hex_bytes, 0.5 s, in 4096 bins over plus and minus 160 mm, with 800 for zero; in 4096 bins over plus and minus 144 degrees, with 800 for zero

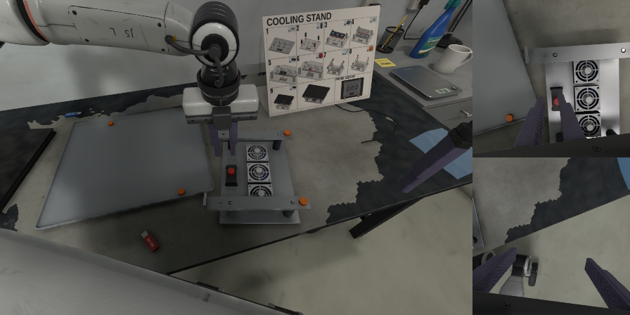R 366 300 162, 0 100 0, 97 0 -25, 128. L -27 364 312, 0 100 8, 100 -1 9, 25. Base. Head 15 52. Camera 468, 0 78 62, 100 0 0

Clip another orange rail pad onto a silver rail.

8008008008008008000005E63088838068297DBCE6800800800800800
